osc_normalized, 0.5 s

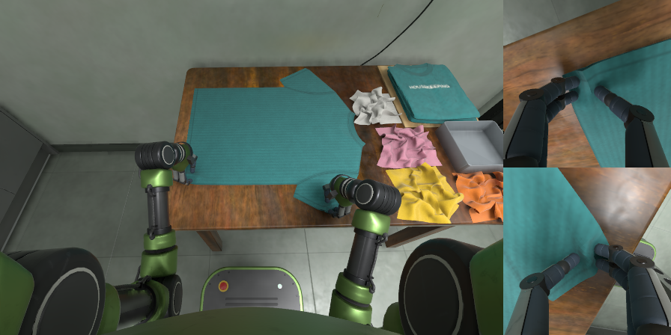R 368 -263 18, 0 0 -100, -92 -39 0, 21, tips 0 -19 145, 12 18 147, -12 19 146. L 483 220 18, 1 0 -100, 93 -37 0, 20, tips 0 19 145, 12 -19 146, -12 -19 146. Base. Head 0 60. Camera 97 0 738, 50 0 -87, 0 -100 0

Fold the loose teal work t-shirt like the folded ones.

[0.038, 0.015, 0.002, 0.000, 0.000, 0.000, 0.91, 0.000, 0.036, -0.001, 0.000, -0.041, -0.001, 0.000, -0.032, 0.000, 0.038, -0.017, 0.000, 0.000, 0.000, 0.000, 0.91, 0.000, -0.039, 0.000, 0.000, 0.032, -0.001, 0.000, 0.034, 0.000, 0.000, 0.000, 0.000, 0.000, 0.000]
